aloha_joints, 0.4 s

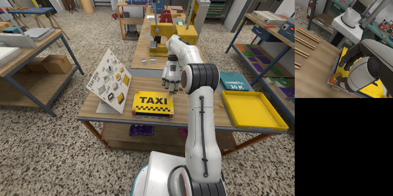R joints -12 46 60 -56 148 129, 592 108 127, -3 -4 -100, -100 -6 3, 30, tips 21 41 176, 34 92 178, 9 92 179, -14 57 94, -30 55 84. Torso joints 507. Base. Head 11 51. Camera 17 172 708, 62 12 -78, 20 -98 0
[-0.216, 0.795, 1.051, -0.984, 2.590, 2.258, 0.22, 0.021, 0.041, 0.176, 0.034, 0.092, 0.178, 0.009, 0.092, 0.179, -0.014, 0.057, 0.094, -0.030, 0.055, 0.084, 0.507, 0.000, 0.000, 0.000, 0.200, 0.887]

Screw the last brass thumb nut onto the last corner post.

[-0.231, 0.732, 1.118, -1.169, 2.574, 1.985, 0.25, 0.021, 0.039, 0.176, 0.034, 0.094, 0.178, 0.009, 0.095, 0.178, -0.014, 0.057, 0.094, -0.031, 0.056, 0.084, 0.507, 0.000, 0.000, 0.000, 0.200, 0.887]
